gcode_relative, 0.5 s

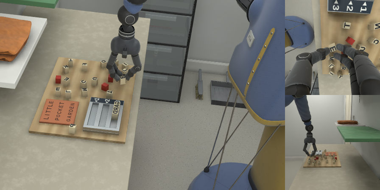R 617 -134 73, 1 0 -100, 96 -30 1, 12, tips 0 -18 176, 15 19 178, -15 14 176. Base. Camera 955 1358 1148, -22 -76 -61, -97 21 9

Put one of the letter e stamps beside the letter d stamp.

G91 G1 X13.7 Y37.5 Z20.8 A-0.6 B1.9 C-34.1 S0.0
